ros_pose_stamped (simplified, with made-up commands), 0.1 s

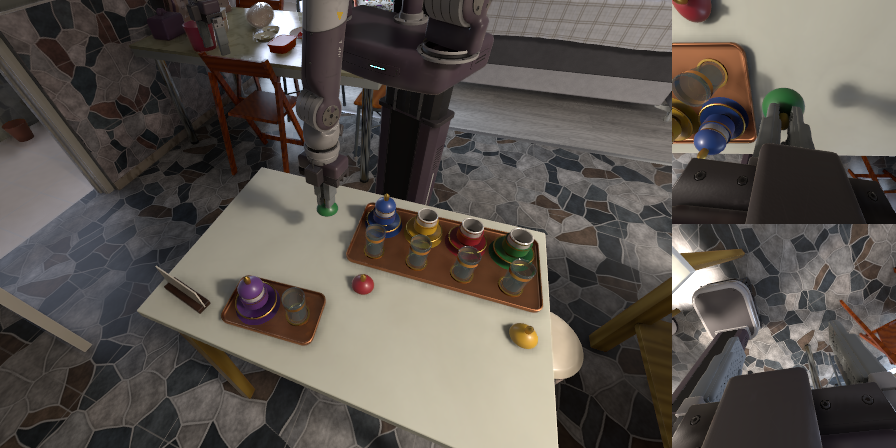R 278 -474 1098, 0 0 -100, 0 -100 0, 94. L 399 145 938, -1 -1 -100, 26 -97 1, 12. Base. Camera 733 551 1433, -44 -50 -74, -72 69 -4
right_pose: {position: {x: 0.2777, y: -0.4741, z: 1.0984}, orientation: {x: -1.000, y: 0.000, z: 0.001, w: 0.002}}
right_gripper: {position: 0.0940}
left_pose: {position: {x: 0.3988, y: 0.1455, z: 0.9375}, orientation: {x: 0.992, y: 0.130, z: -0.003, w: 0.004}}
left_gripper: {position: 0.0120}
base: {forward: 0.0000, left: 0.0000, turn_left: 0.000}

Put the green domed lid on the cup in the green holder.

right_pose: {position: {x: 0.2776, y: -0.4741, z: 1.0985}, orientation: {x: -1.000, y: 0.000, z: 0.001, w: 0.001}}
left_pose: {position: {x: 0.3829, y: 0.1981, z: 0.9389}, orientation: {x: 0.979, y: 0.203, z: -0.005, w: -0.002}}
left_gripper: {position: 0.0069}
base: {forward: 0.0002, left: -0.0001, turn_left: 0.000}
